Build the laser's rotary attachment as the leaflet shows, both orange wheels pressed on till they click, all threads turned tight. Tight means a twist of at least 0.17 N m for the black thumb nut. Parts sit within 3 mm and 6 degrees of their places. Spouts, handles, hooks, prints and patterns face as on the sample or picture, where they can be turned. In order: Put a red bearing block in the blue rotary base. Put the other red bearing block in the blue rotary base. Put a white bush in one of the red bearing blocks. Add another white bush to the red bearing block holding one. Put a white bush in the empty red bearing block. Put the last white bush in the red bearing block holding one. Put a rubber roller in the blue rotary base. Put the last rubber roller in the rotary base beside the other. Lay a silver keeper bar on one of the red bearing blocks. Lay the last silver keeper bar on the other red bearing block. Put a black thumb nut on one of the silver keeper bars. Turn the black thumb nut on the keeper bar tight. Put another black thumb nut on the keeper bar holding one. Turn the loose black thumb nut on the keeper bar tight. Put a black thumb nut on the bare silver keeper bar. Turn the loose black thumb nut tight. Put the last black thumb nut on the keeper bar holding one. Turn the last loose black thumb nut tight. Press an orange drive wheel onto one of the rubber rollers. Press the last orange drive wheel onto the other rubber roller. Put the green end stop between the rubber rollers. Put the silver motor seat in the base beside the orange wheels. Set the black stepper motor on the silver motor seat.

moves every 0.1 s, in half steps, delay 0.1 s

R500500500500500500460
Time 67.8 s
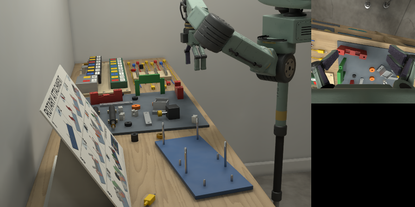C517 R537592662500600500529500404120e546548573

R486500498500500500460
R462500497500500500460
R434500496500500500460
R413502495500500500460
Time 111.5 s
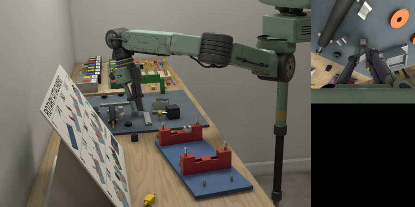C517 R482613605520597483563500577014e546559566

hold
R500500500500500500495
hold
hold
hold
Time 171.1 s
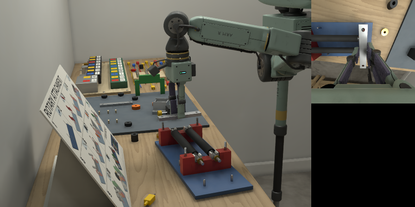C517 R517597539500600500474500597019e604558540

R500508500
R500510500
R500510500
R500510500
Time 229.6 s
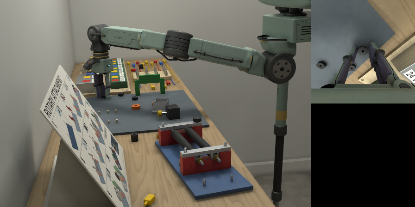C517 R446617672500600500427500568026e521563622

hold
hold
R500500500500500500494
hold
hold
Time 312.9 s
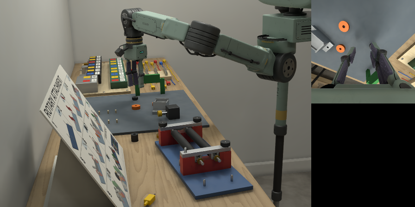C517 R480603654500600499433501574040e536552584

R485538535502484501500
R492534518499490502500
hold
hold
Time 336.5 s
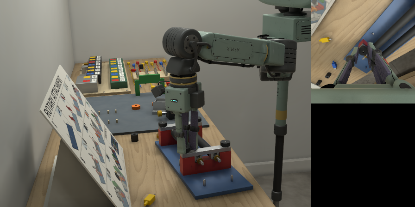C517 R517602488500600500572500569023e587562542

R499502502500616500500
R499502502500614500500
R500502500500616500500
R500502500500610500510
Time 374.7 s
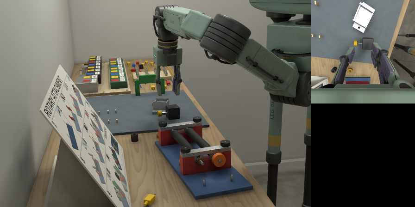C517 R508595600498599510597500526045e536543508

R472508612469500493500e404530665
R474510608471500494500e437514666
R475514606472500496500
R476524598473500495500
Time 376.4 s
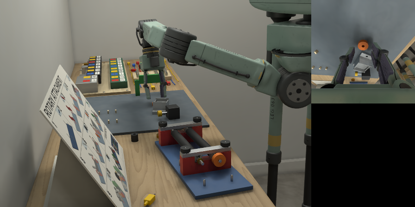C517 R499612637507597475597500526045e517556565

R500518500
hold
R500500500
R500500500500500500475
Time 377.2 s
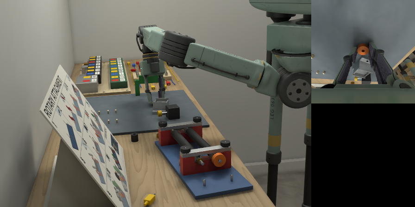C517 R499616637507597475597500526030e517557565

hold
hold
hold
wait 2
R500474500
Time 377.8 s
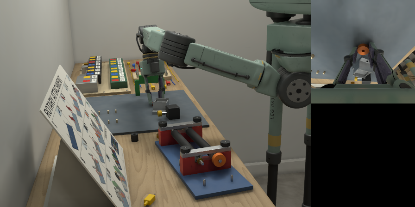C517 R499616637507597475597500526030e517557565

R502446496
R505424482503500500500
R509420459507500502500
R513438428510500502500
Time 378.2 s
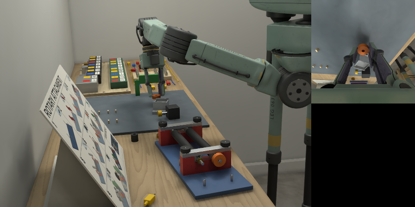C517 R499604635506597477597500526030e519550560

R517464403513500502500
R519480388515500502500
R521486386515500502500
R522490385514500503500
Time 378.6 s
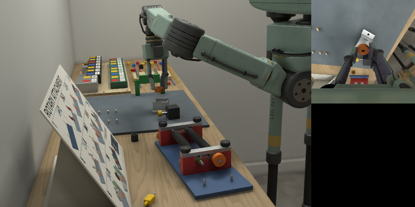C517 R503597615503599487597500526030e524545532

R522492385515500502500
R520492385515500502500
R520492385515500502500
R519492388515500502500
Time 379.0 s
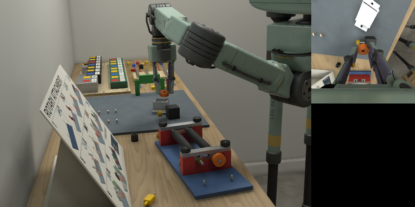C517 R507594592500600498597500526030e536549504

R521492386515500502500
R521492386515500502500
R519492388514500503500
R521492389514500503500e602550416
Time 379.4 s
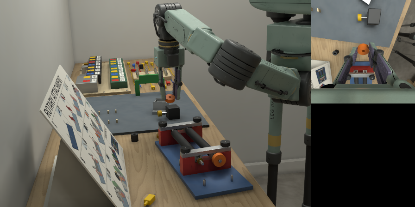C517 R512593568497599511597500526030e554559481

R521492389515500502500e617536426
R521492386515500502500e616540437
R519490388517500504500e618532452
R519492388515500505500e612536463
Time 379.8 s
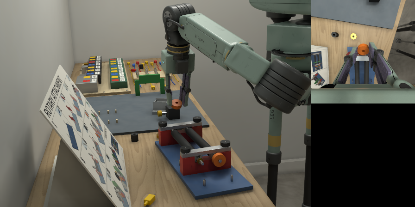C517 R516591544494597522597500526030e578567468

R519492388514500503500e606530474
R521492386515500502500e603526482
R521490386515500502500e597516490
R519490388515500505500e588504498
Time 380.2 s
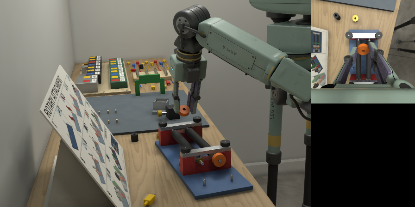C517 R521589521491594534597500526030e600573464

R521490386515500505500e582494504
R521492386514500503500e569486507
R519490388514500503500e555482510
R519490388515500505500e542476510
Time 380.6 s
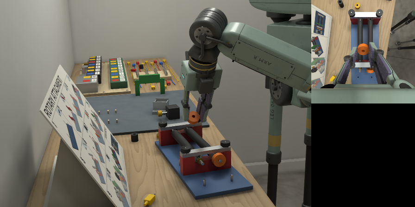C517 R525587497488589544597500525030e614571465

R519492388515500505500e528474510
R519492390514500503500e514470509
R518492395514498503500e502466509
R514492417510500502500e494476505
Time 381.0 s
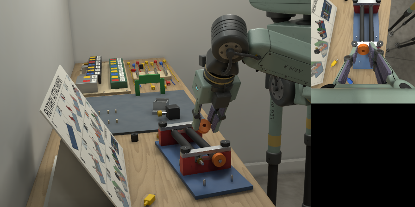C517 R529585474485582555597500525030e619565467

R511494441507500502500
R504498472
R499502490
hold
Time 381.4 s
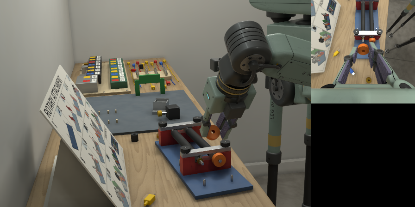C517 R531584463484579559597500526030e617565466

R499500501
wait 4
R499500501
hold
hold
hold
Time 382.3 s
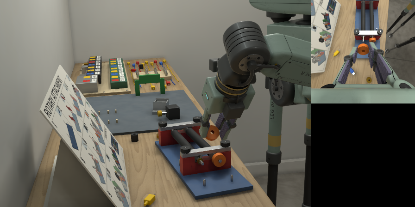C517 R531584463484580558597500526030e617565466

R500502500503500500500
R500516503510500502500
R500540508524502505500e507538493
R499566514541502509500e509564489
R496580520552502512500e509586489
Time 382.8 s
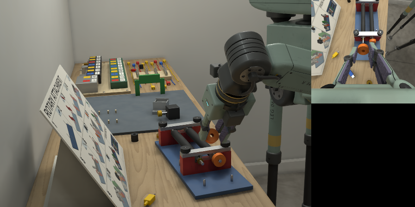C517 R531589465483572567597500525030e618572465

R493588525556500514500e509602492
R492582529554498515500e509600498
R492566529547498514500e508582503
R493548522536498510500e504564504
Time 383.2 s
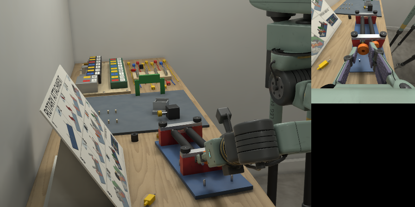C517 R530606470477539589597500525030e619592464

R497526511521498505500e503534503
R498508504
hold
R500500500500500500500
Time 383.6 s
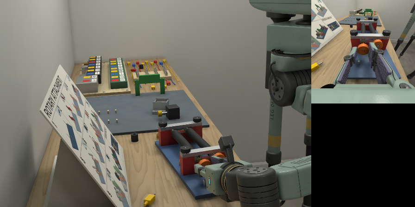C517 R529611473475526593597500526030e620596465

hold
hold
R498500504
R498502510
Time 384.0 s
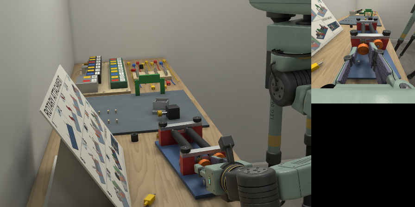C517 R529611472475526593597500526030e620597465

R497502511
R497502511
R497500511
R498500510
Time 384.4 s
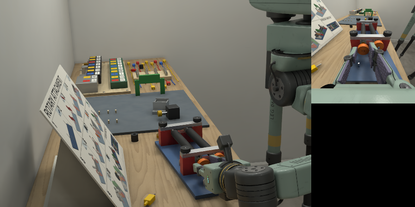C517 R528611475475526593597500526030e620597465

R498500510
R498500510
R497500511
R495500510
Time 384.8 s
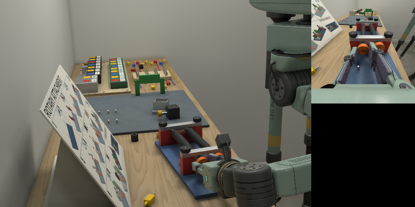C517 R528611477475526593597500526030e621597465

R497500508
R498500510
R498500510
R498500510
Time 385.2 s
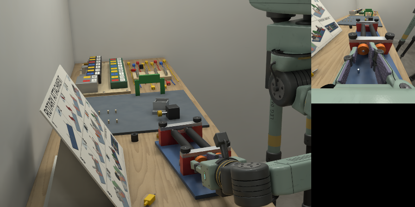C517 R527611479475526593597500526030e622598465

R498500510
hold
hold
R498500504
R500500500
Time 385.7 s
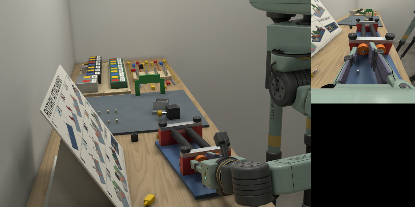C517 R527611479475526593596500526029e622598465

R500500497
R500500497
R502500496
R502500496
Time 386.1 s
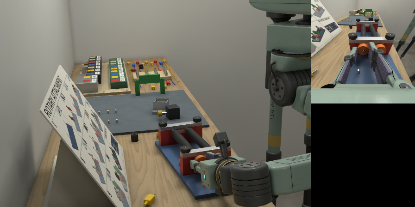C517 R527611479475526593597500526029e621598465

R502500496
R502500496
hold
hold
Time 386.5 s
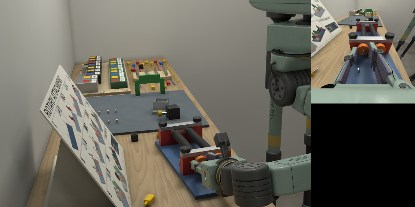C517 R527611478475526593597500526029e621598465

R500500503
R500500506500500500510
R498500504500500500506
hold
R499500501
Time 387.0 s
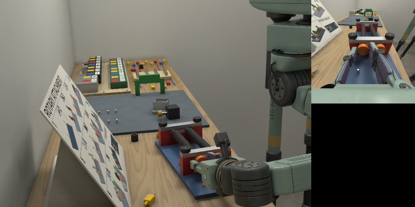C517 R527611479475526593597500526036e621598465

hold
hold
R499500499
R502498490
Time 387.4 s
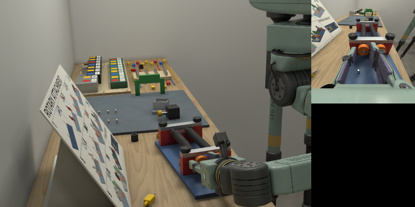C517 R527611479475526593597500526036e621598465

R504496480e496490498
R505496476
R505494479
R505472487
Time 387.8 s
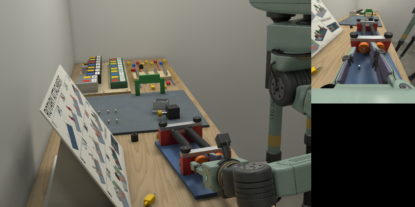C517 R528610475475525593597500526036e620597465

R501448499
R496428520496500498500e507458499
R492420542493500498500e514448501
R487436572486498497500
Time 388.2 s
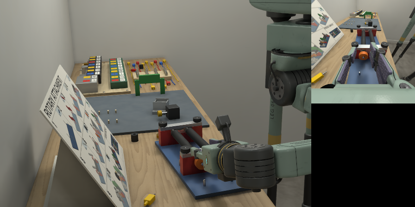C517 R527597478475528593597500526036e621589465

R483462597483496496494
R481482610482494495500e531454510
R481492610482492495500e529452511
R481498610480488493500e525448512
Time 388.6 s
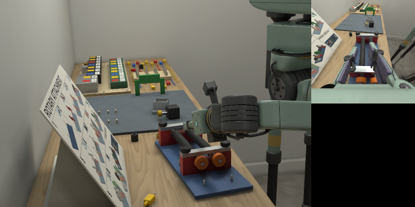C517 R523592499473541587596500529030e627579466

R479498614480486493500e516446512
R481498612480486493500e512440513
R481498610483484494500e502428517
R479500611482482492500
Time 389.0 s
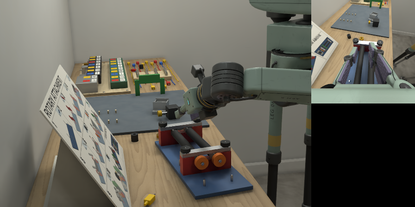C517 R519591523468555577592500539030e629566469

R479498611482480492500
R478498612481478491500e469420520
R479498611482476489500e455430516
R478498609483476491500e441428521
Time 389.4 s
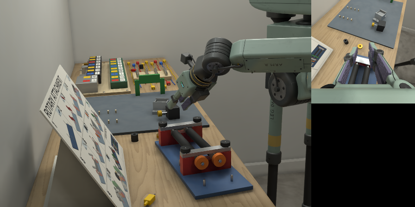C517 R515591546461567563585500552030e622548474

R479498608485474489500e430416534
R481496612485474489500e413420536
R482496611486474488500e386452523
R481498610486474488500e351486511
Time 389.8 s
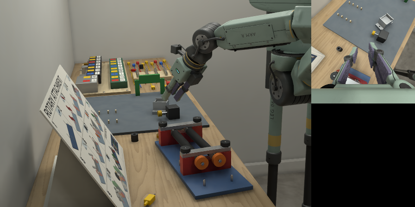C517 R511591569458577547574500567030e604533480

R478496609486472488500e322502521
R477494608488470487500e315504544
R479496608489470485500e320504569
R481498610489470485500e327504595
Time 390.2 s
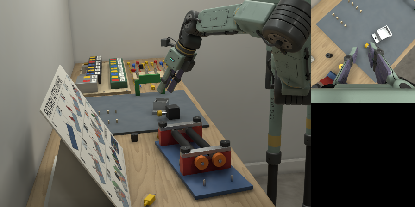C517 R507590591458586531560500580030e567533489

R482498611489470483500e343506616
R482496611489470483500e362512631
R482496614492470483500e377522641
R482496611492470483500e393536641
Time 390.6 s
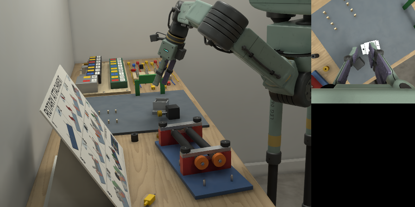C517 R502590614465592516541500591030e537536515

R482498614494470481500e404552647
R483500612494472481500e421564648
R483500612495472480500e443560649
R483500615497472481500e470538649
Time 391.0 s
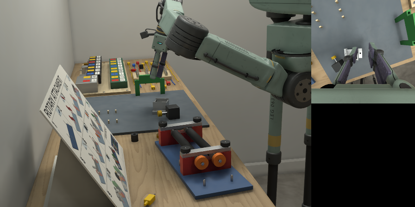C517 R499589637477597505520500598030e520548546

R483498612498472483500
R482498614499474482500
R481502612501474480500
R483508600502478482500
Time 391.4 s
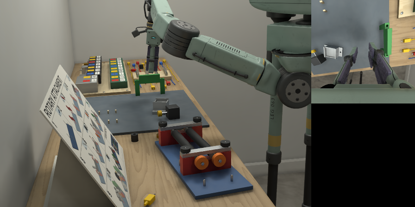C517 R495589661491600499501501600030e522551577

R486510586503482486500
R488518565503488492500
R491526549503492494500
R493520528503496497500
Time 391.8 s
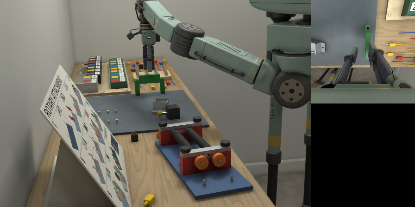C517 R493593675500600499490501600030e528556596

hold
hold
hold
hold
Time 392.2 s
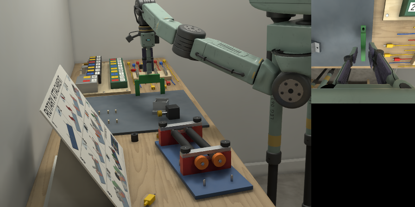C517 R493594676500600500490500599030e528557597

hold
R500502500
R500506500
R501510501
R501512501
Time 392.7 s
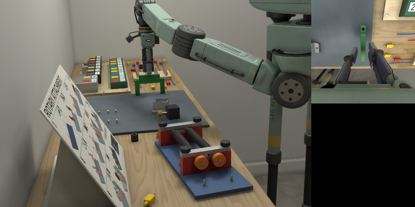C517 R493595676500600500490500599030e528557597

R500512500
R500512500
R500512500
R500512500
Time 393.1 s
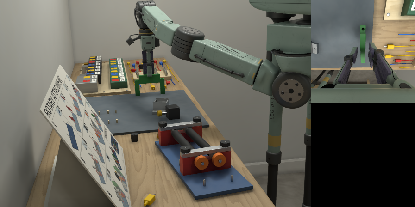C517 R493597677500600500490500599030e527558596

R499512499
R500512500
R500512500
R500512500
